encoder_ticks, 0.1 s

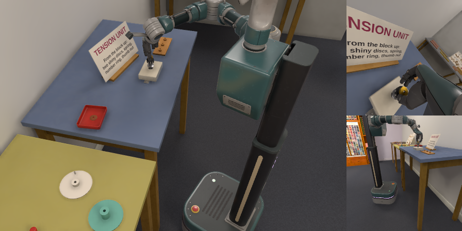R joints 87 32 -91 104 54 -103 112, 564 -94 979, -1 1 -100, 73 -69 -1, 26, tips 13 24 124, 24 66 125, 7 65 125, -10 43 56, -22 41 51. Torso joints 701. Base. Camera -176 835 1798, 37 -59 -72, -84 -55 1
3041,2416,1015,3231,2657,872,3317,26,13,24,124,24,66,125,7,65,125,-10,43,56,-22,41,51,701,0,0,2048

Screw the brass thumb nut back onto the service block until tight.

3044,2420,1014,3196,2648,913,3258,30,15,24,124,24,68,125,7,68,125,-10,43,56,-21,41,51,700,0,0,2048
